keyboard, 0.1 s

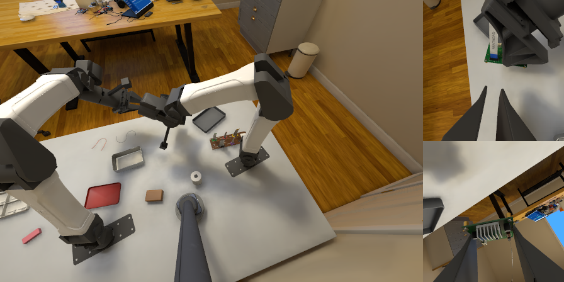R -164 513 420, -18 58 80, -96 -27 -1, 49. L -252 450 424, 62 73 29, -3 40 -92, 18. Camera 629, 0 86 51, 100 0 0

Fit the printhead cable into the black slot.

R> d12 f3 w11 k2 e4 l1 x10 L> a16 f4 s1 i1 e1 j3 x1
